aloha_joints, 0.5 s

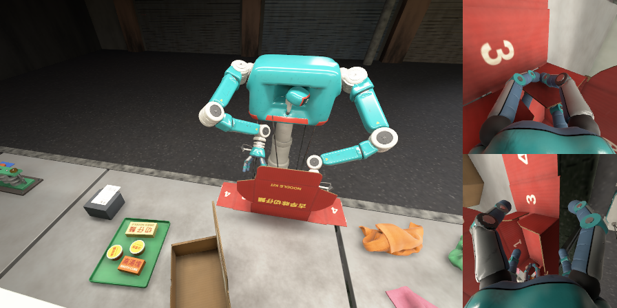R joints 70 28 -113 125 18 -91 1, 337 -131 876, 62 -4 -79, -48 78 -42, 110, tips 0 -62 123, 61 0 123, 0 62 124, -62 0 123. L joints 50 35 -92 99 3 -67 -31, 465 141 816, 69 -4 -72, 53 71 47, 1, tips 0 7 122, 7 0 123, 0 -8 123, -7 0 124. Torso joints 553. Base. Camera 1132 -62 1619, -76 -18 -62, -23 97 -1
[0.865, 0.602, -1.602, 1.720, 0.049, -1.162, -0.548, 0.01, 0.000, 0.007, 0.122, 0.007, 0.000, 0.123, 0.000, -0.008, 0.123, -0.007, 0.000, 0.124, 1.214, 0.497, -1.978, 2.178, 0.320, -1.596, 0.017, 0.87, 0.000, -0.062, 0.123, 0.061, 0.000, 0.123, 0.000, 0.062, 0.124, -0.062, 0.000, 0.123, 0.553, 0.000, 0.000, 0.000]

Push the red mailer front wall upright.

[0.862, 0.596, -1.606, 1.708, 0.055, -1.157, -0.550, 0.00, -0.001, -0.008, 0.113, -0.017, -0.002, 0.105, -0.003, 0.015, 0.105, 0.021, -0.002, 0.103, 0.921, 0.747, -1.994, 2.177, -0.118, -1.465, 0.491, 0.87, 0.000, -0.062, 0.123, 0.061, 0.000, 0.123, 0.000, 0.062, 0.124, -0.062, 0.000, 0.124, 0.551, 0.000, 0.000, 0.000]
